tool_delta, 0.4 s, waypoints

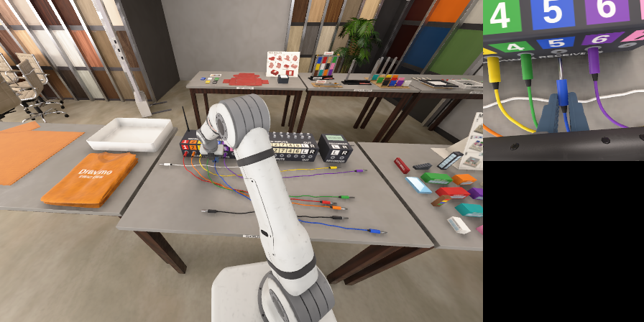R -142 590 650, 2 95 32, 100 0 -6, 13. Base. Camera 1490, 0 68 74, 100 0 0

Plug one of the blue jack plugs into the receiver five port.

R520499508500500500487 B500500500
